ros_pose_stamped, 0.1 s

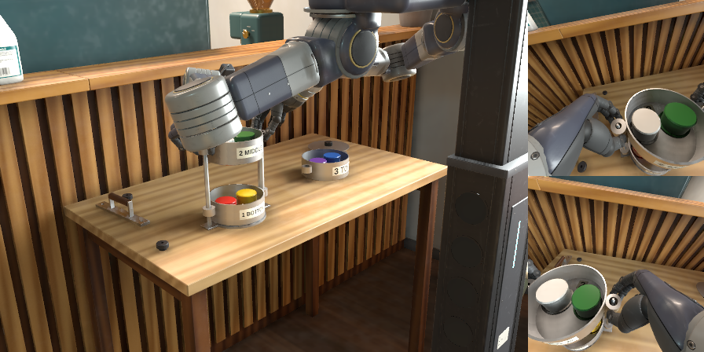R 461 57 198, 8 47 -88, 98 -19 -2, 22, tips 14 29 124, 24 66 125, 6 65 124, -10 43 56, -22 42 51. L 464 238 200, 7 -45 -89, -99 -15 0, 23, tips 16 -28 124, 24 -66 125, 6 -65 124, -10 -43 56, -22 -41 51. Base. Camera -541 971 579, 69 -63 -34, -68 -73 -2
right_pose: {position: {x: 0.4611, y: 0.0571, z: 0.1979}, orientation: {x: -0.749, y: -0.615, z: -0.183, w: 0.162}}
right_gripper: {position: 0.0222}
right_thumb: {thumb_x: 0.0144, thumb_y: 0.0286, thumb_z: 0.1238}
right_index: {index_x: 0.0243, index_y: 0.0663, index_z: 0.1252}
right_middle: {middle_x: 0.0057, middle_y: 0.0653, middle_z: 0.1242}
right_ring: {ring_x: -0.0100, ring_y: 0.0432, ring_z: 0.0558}
right_little: {little_x: -0.0219, little_y: 0.0417, little_z: 0.0510}
left_pose: {position: {x: 0.4639, y: 0.2379, z: 0.2002}, orientation: {x: 0.738, y: -0.632, z: 0.178, w: 0.155}}
left_gripper: {position: 0.0228}
left_thumb: {thumb_x: 0.0159, thumb_y: -0.0279, thumb_z: 0.1242}
left_index: {index_x: 0.0242, index_y: -0.0659, index_z: 0.1253}
left_middle: {middle_x: 0.0064, middle_y: -0.0654, middle_z: 0.1244}
left_ring: {ring_x: -0.0100, ring_y: -0.0431, ring_z: 0.0559}
left_little: {little_x: -0.0219, little_y: -0.0414, little_z: 0.0507}
base: {forward: 0.0000, left: 0.0000, turn_left: 0.000}

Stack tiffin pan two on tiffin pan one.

right_pose: {position: {x: 0.4608, y: 0.0563, z: 0.1923}, orientation: {x: -0.749, y: -0.615, z: -0.184, w: 0.162}}
right_gripper: {position: 0.0074}
right_thumb: {thumb_x: 0.0160, thumb_y: 0.0514, thumb_z: 0.1159}
right_index: {index_x: 0.0221, index_y: 0.0540, index_z: 0.1213}
right_middle: {middle_x: 0.0056, middle_y: 0.0563, middle_z: 0.1212}
right_ring: {ring_x: -0.0100, ring_y: 0.0428, ring_z: 0.0558}
right_little: {little_x: -0.0215, little_y: 0.0417, little_z: 0.0509}
left_pose: {position: {x: 0.4641, y: 0.2385, z: 0.1943}, orientation: {x: 0.739, y: -0.631, z: 0.178, w: 0.155}}
left_gripper: {position: 0.0076}
left_thumb: {thumb_x: 0.0178, thumb_y: -0.0509, thumb_z: 0.1162}
left_index: {index_x: 0.0222, index_y: -0.0537, index_z: 0.1214}
left_middle: {middle_x: 0.0056, middle_y: -0.0564, middle_z: 0.1205}
left_ring: {ring_x: -0.0100, ring_y: -0.0431, ring_z: 0.0555}
left_little: {little_x: -0.0214, little_y: -0.0412, little_z: 0.0511}
base: {forward: -0.0001, left: 0.0001, turn_left: 0.000}
